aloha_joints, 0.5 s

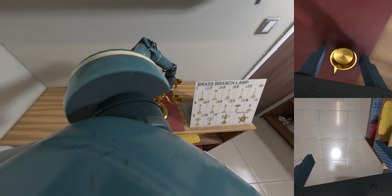R joints 139 43 -100 115 -48 97 -109, 320 -148 488, 0 0 -100, 0 100 0, 110. L joints 77 66 -123 54 -65 51 60, 406 599 34, 0 0 -100, 98 -19 0, 62. Torso joints 491. Base. Head 72 49. Camera 54 74 616, 21 62 -75, 95 -32 0
[1.345, 1.148, -2.153, 0.949, -1.126, 0.896, 1.055, 0.56, 2.427, 0.744, -1.747, 2.000, -0.834, 1.693, -1.896, 1.00, 0.491, 0.000, 0.000, 0.000, 1.248, 0.851]

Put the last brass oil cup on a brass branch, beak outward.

[1.346, 1.148, -2.153, 0.949, -1.126, 0.897, 1.055, 0.27, 2.427, 0.744, -1.747, 2.000, -0.834, 1.693, -1.896, 1.00, 0.491, 0.000, 0.000, 0.000, 1.248, 0.851]
